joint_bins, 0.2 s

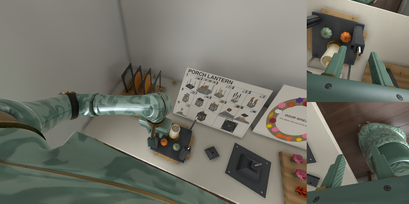R joints 53 78 -123 139 40 -69 22, 123 -313 160, 1 -1 -100, -99 12 -1, 48. L joints 37 31 -69 121 89 -127 122, 292 107 216, 0 0 -100, -3 100 0, 42. Torso joints 489. Base. Head 24 55. Camera 91 29 755, 52 23 -82, 40 -92 0

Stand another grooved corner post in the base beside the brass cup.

128 128 128 128 128 128 128 112 133 138 136 128 136 131 117 101 128 128 128 128 128 128
